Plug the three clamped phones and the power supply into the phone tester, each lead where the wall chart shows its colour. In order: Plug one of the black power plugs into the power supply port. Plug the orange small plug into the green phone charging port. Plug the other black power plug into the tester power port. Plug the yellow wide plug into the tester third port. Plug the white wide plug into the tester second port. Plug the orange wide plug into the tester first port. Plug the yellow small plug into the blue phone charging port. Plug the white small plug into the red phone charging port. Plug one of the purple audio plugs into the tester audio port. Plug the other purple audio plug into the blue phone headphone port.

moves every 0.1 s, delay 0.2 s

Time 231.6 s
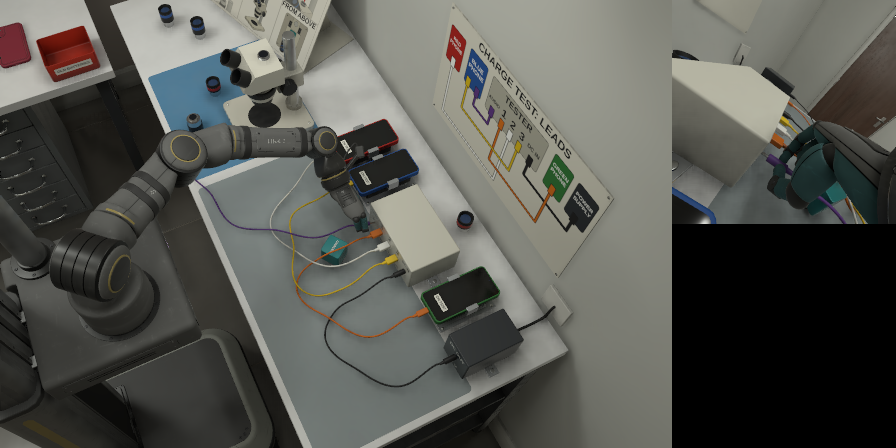C561 R516822428525596486533478408000t515529590i516545592m506538553e429753425

R500501499498509505500i501493496
R500500499497510506500i500493495
R501500500497510506500
R500500499498509505500
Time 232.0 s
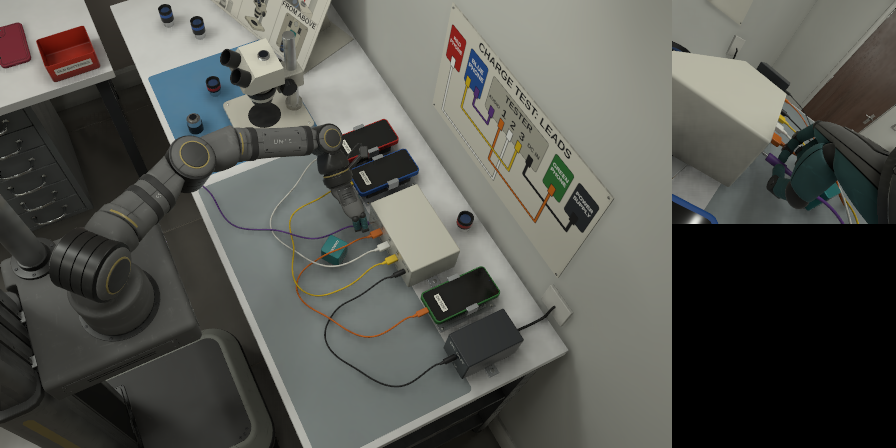C561 R516822427519596481526477406000t516529591i516545592m506538553e435756421

R499500498499506504500t501509495i502492495
Rt501511494i502491494
Rt501507496i501493496
hold
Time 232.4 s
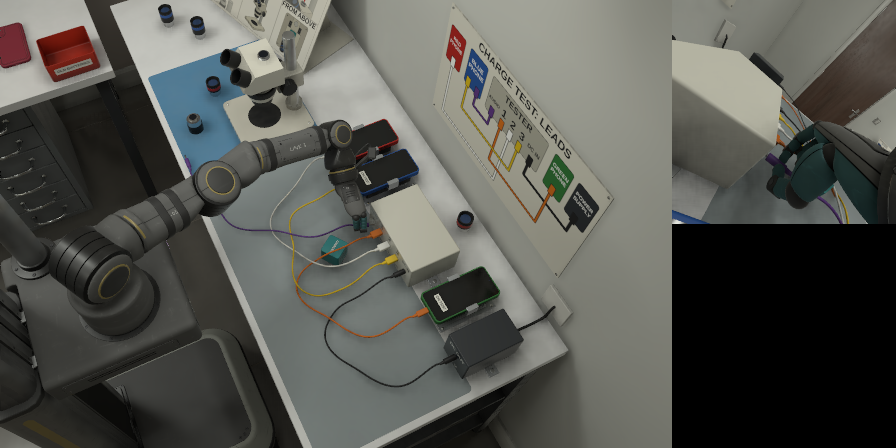C561 R515822427512597478519476405000t516529590i517545592m506538553e445761412

R502499499
R503498499
hold
R501499499500500500500
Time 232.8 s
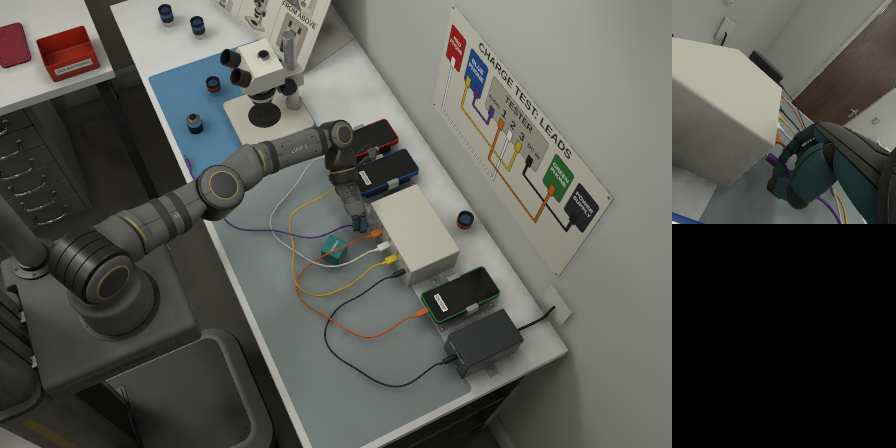C561 R516822427512597478519476405000t516529590i516545592m506538553e447762411

hold
hold
hold
hold
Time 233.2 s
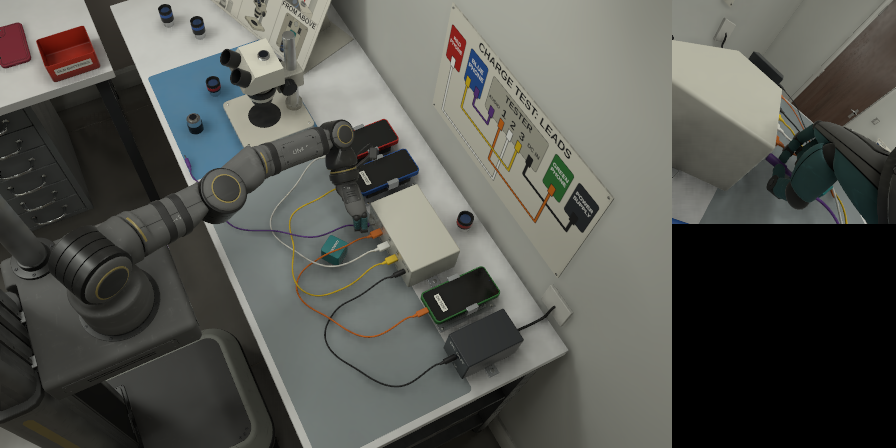C561 R516822427512597478519476405000t516529590i516545592m506538553e447762410

hold
Re497498504
R500500500500498499500
R497500499501496497500
R495499498502493495500
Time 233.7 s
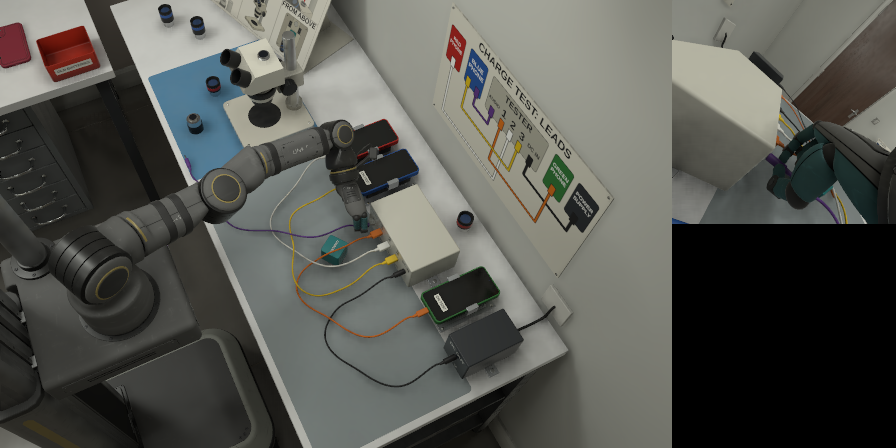C561 R516822427512597478519476405000t516529590i516545592m506538553e446761411

R494499497503490493500t501509496i501492495
R496498497504488491500t501510495i501490494
R497498498504487491500t502512494i502489493
R498498499505487491500t502513493i502488492
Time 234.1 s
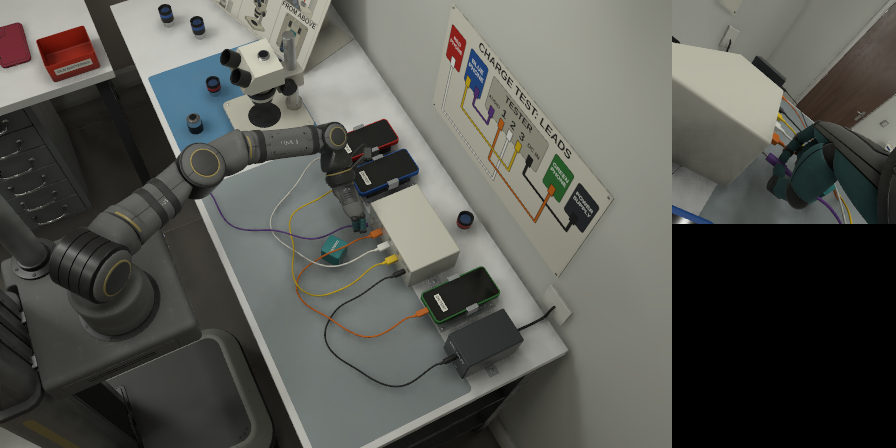C561 R515822427519596482526477406000t516529590i516545592m506538553e432753423

R498499499505487491500t502512493
R499499499504489492500t501507497i501493496
R500499499503491494500
hold
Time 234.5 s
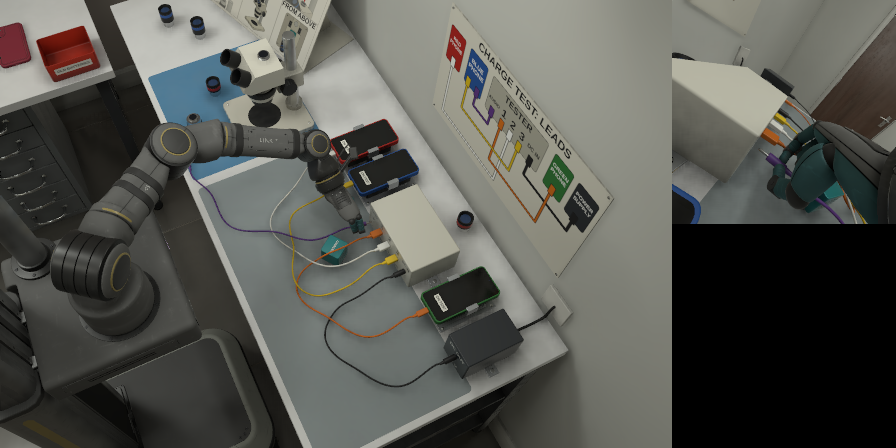C561 R515822427531595491537479410000t516529590i516545592m506538553e421750428

hold
R500500499
hold
hold
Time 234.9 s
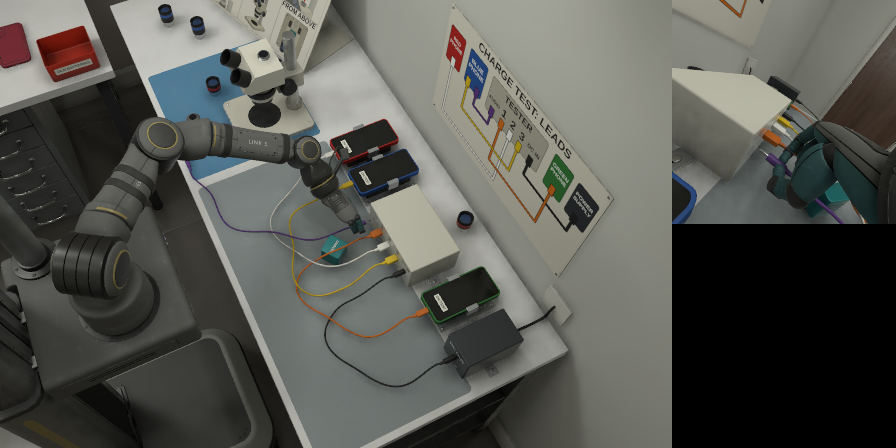C561 R515822427535593494542479412000t516529591i516545592m506538553e418749429

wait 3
R501500500501497500500
R502500500501495500500
R503500500501494500500
R503500500500495500500
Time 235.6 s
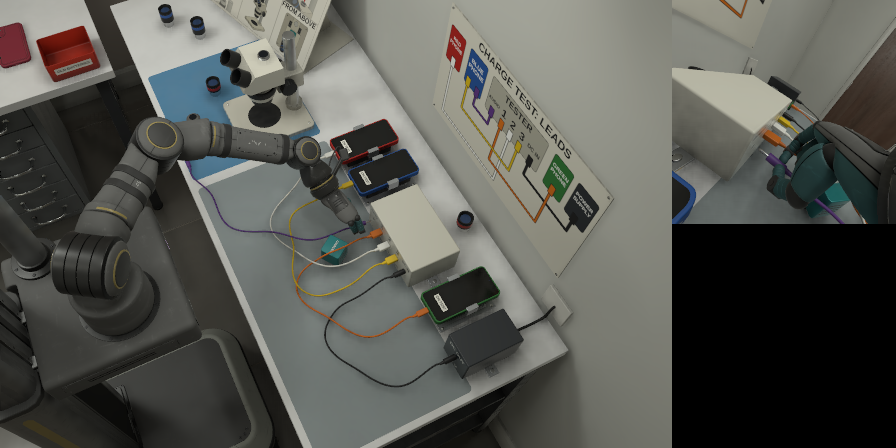C561 R515822427535593496544479413000t516529591i516545592m506538553e418749429

R502500500500496499500
hold
hold
R501499499500500500500
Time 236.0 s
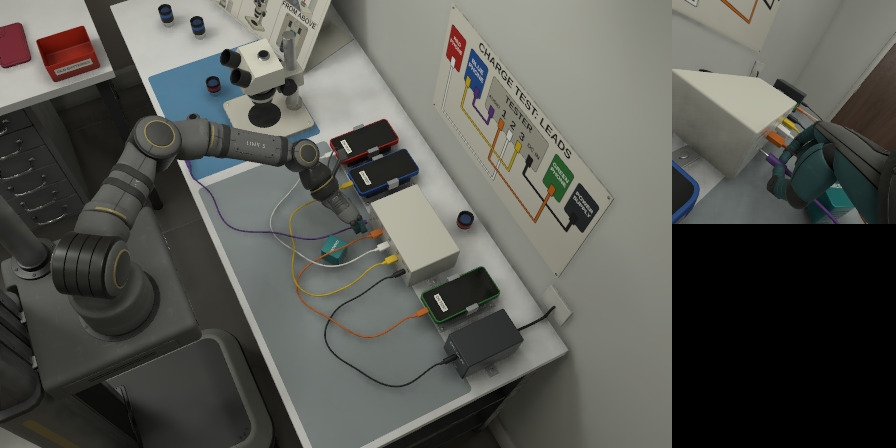C561 R515822427536593498548479415000t516529591i516545592m506538553e417748430

hold
hold
R500500499
hold
hold
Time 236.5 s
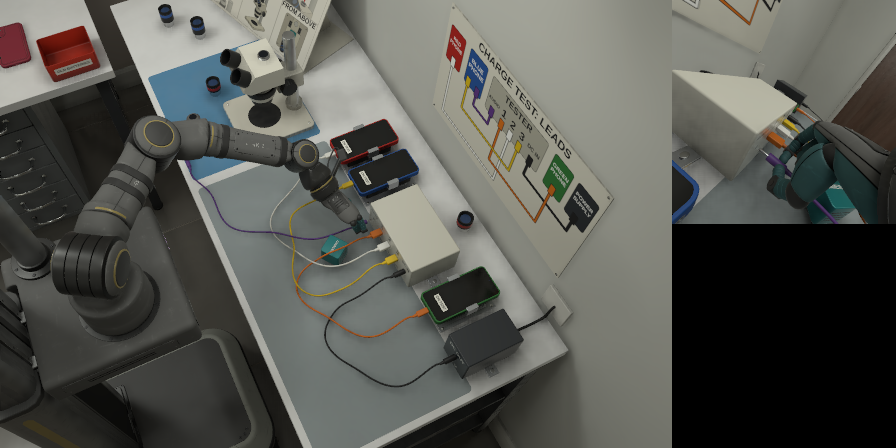C561 R515822427536593497548479415000t516529591i516545592m506538553e417748430

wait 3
R502500500
hold
R503499500
R503499499
R503499500
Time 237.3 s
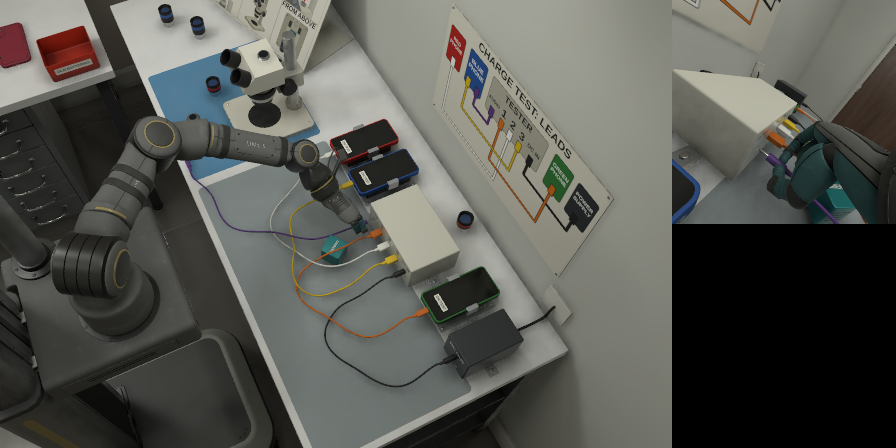C561 R516822428536593497548479415000t516529591i516545592m506538553e417749429

R503500500
R503500501
R503499501
hold
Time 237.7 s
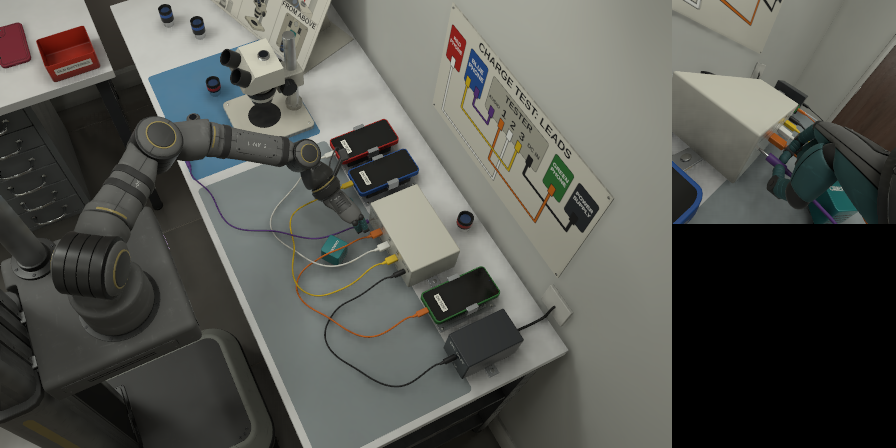C561 R517822428536593497548479415000t516529591i516545592m506538553e418749429

R502499500
R502500500
hold
hold
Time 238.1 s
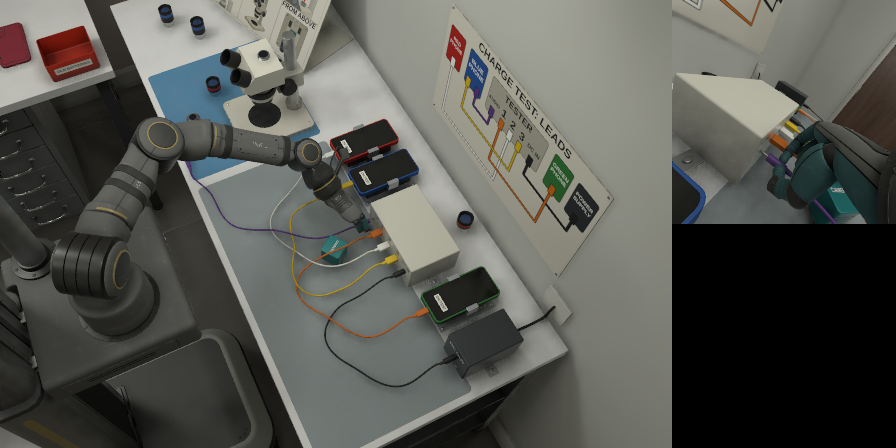C561 R517822428536593497548479415000t515529591i516545592m506538553e419749429

Rt501509495i502492495
Rt501511494i502491494
Rt501512493i501489493
Rt502513493i501487491
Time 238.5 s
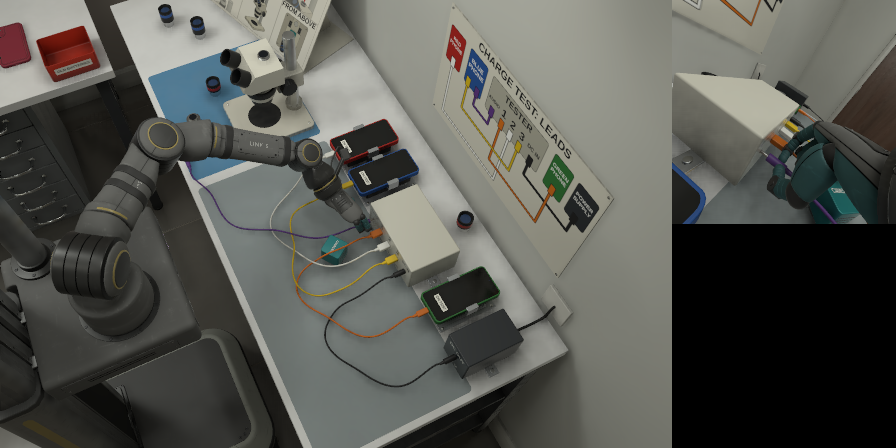C561 R517822428536593497548479415000t516529590i518546593m506538553e419749429

Rt502514492i502486490
Rt502510495i502490494
Rt501507496i501493496
hold
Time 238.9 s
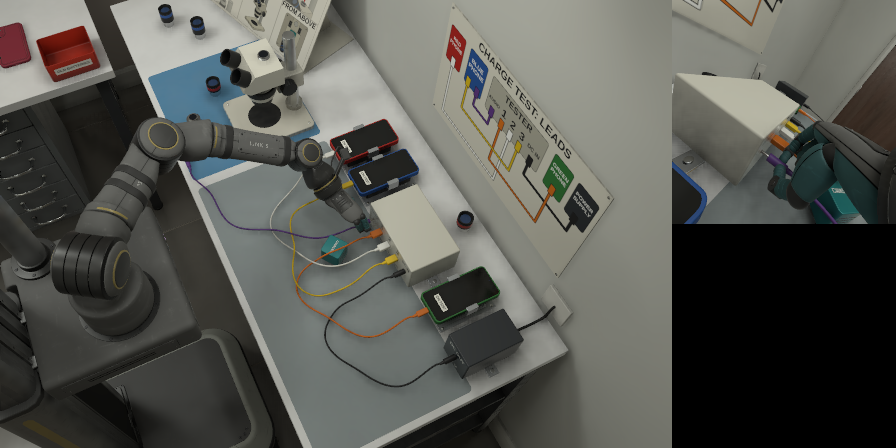C561 R517822428536593497548479415000t515529590i516545592m506538553e419749429

hold
Rt502509495i502492495
Rt502513493i503488492
R501500500t502515492i503487491
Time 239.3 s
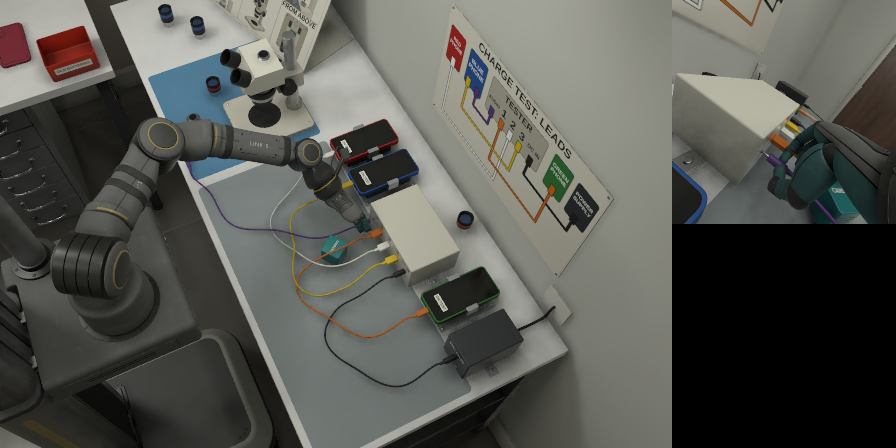C561 R517822428536593497548479415000t515529590i516545592m506538553e419749429

R501499502t502517490i502484488
R502500501
R502500500500501500500t503516490i504485489
R503500500t503518488i504482487
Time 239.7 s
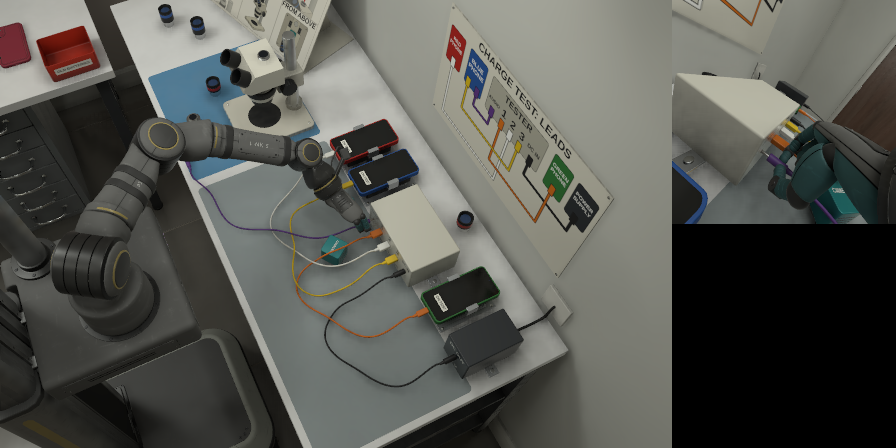C561 R517822428536593497548479415000t515530590i516545592m506538553e419749429

R503499500t504521485i505480484
R503499500t504523483i505478481
R503498501t505526480i506477478
R503499501t505527477i507475475
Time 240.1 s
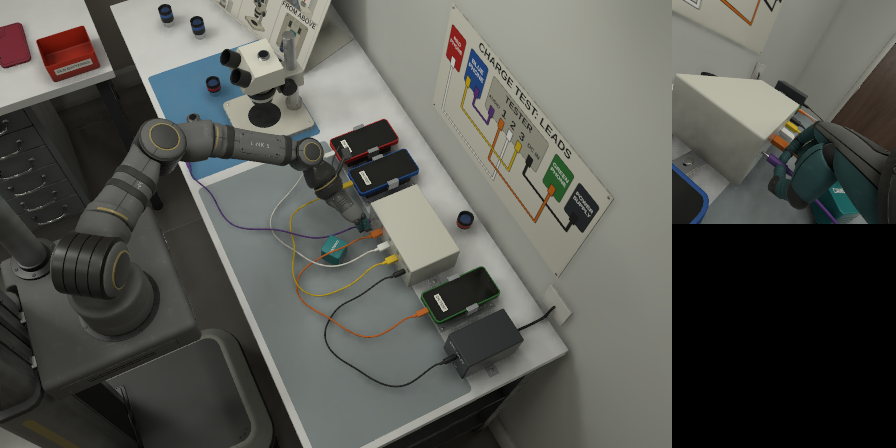C561 R518822428536593497547479414000t515530590i516545592m506538553e420749429

R503500502501501500500
R503500501
hold
R502500500500500500500
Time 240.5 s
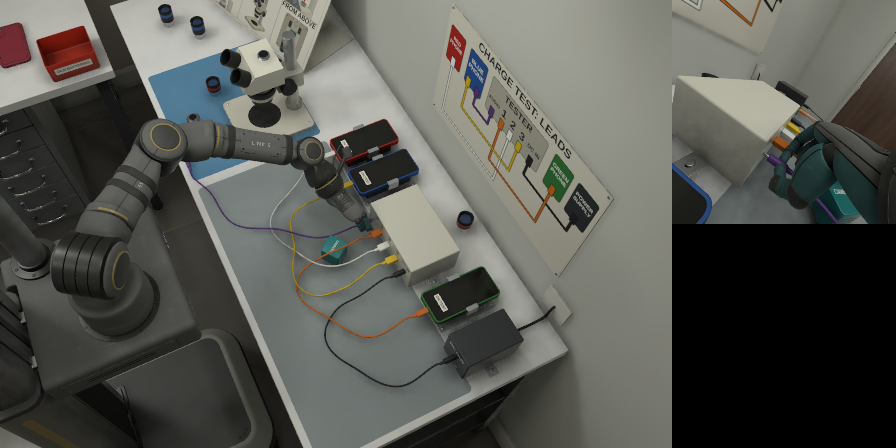C561 R518822429536593497547479414000t515531590i516546593m506538553e420750429

hold
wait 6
R503500500
R503500501500501500500
R504499501
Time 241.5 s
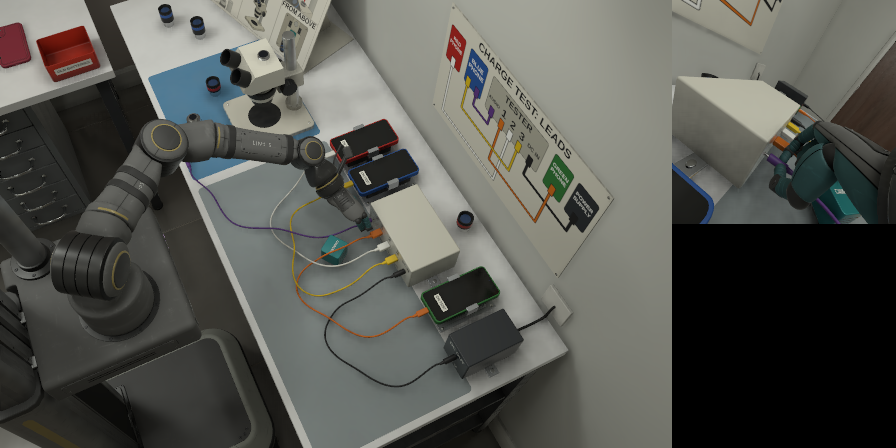C561 R518822429536593497547479414000t515531590i515546593m506538553e420750428

R504500502
R504500503
R505501502500501500500
R505501502
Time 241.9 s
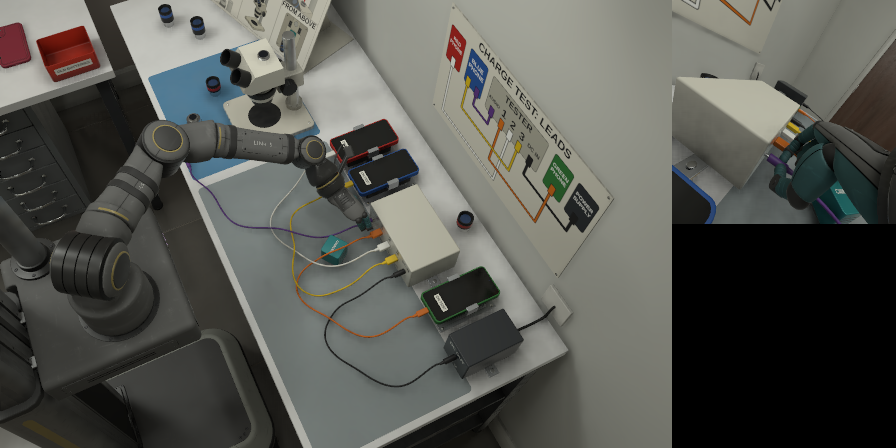C561 R519822429536593497546479414000t514531590i515546593m506538553e421750428

R506501502
R507500502
R507499502
R507498503
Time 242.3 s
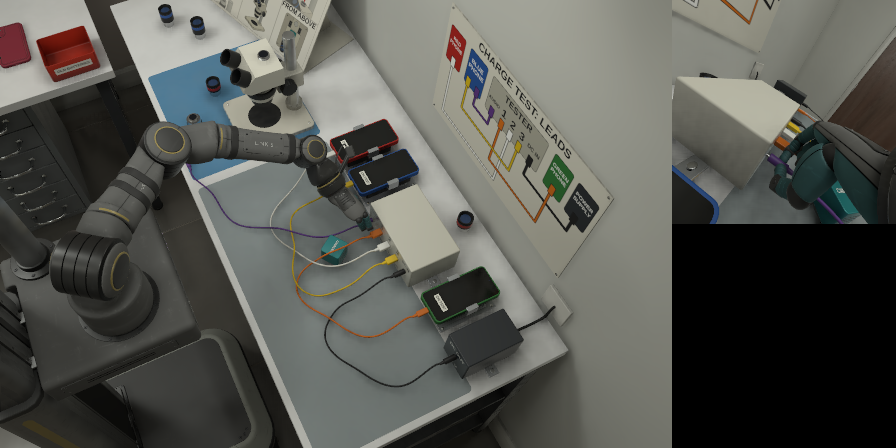C561 R519822429536593496545479413000t514531590i515546593m506538553e422751428

hold
R505500502
R504500502
R503500503
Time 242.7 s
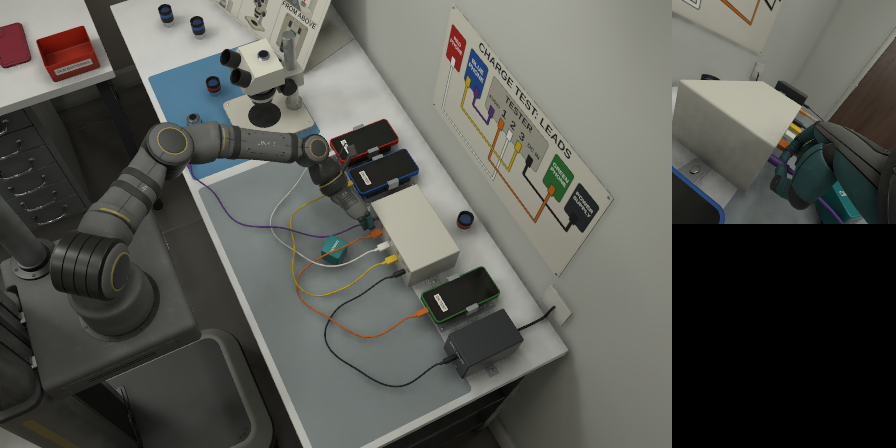C561 R520822430536593496545479413000t514531590i515546593m506538553e423751428

hold
R504500502
R504500502501500500500
hold
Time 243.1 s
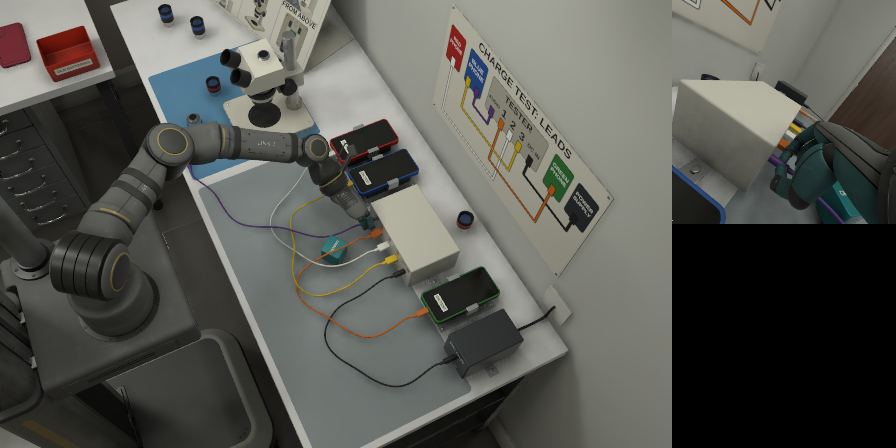C561 R520822430536593496544479413000t514531590i515546593m506538553e423751427

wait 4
Rt506523481i506476478e499505499
Rt506521484i506479482e498512500
Rt505519486i505480484e494516499
Rt505516489i504483487e494520499
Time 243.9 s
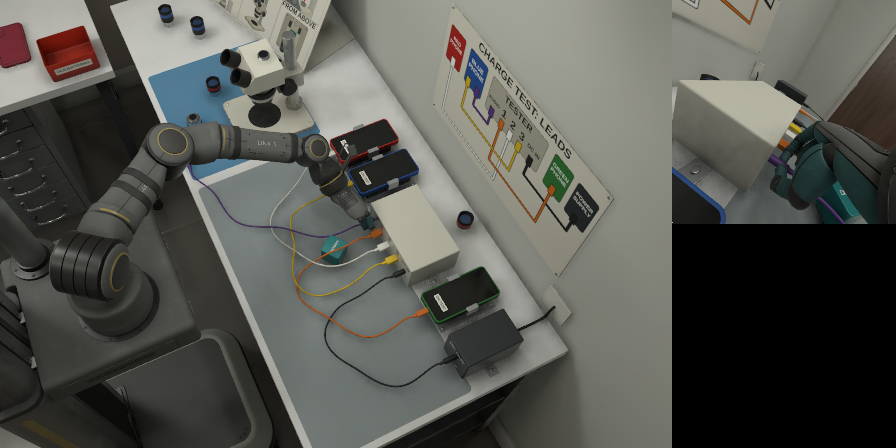C561 R520822430536593496544480413000t514531590i515546593m506538553e423752427

R503500501t502508496i502491495
R502500501t499500500i500500501
R501500500t500499500i500501500
Rt500498500i499502500
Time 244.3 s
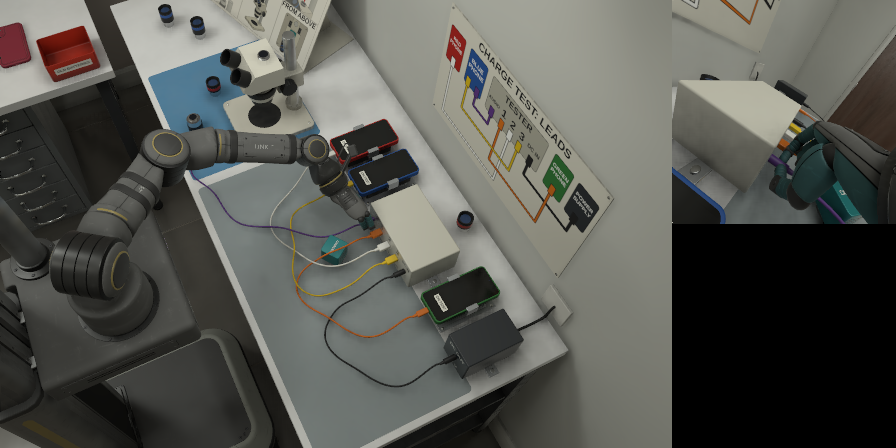C561 R520822430536593497544480413000t514530590i516546593m506538553e420757428

Rt501498500i500502499
Rt500496500i499504500
R500496499t501495500i499506499m500499504
R498490498t501498500m500500505
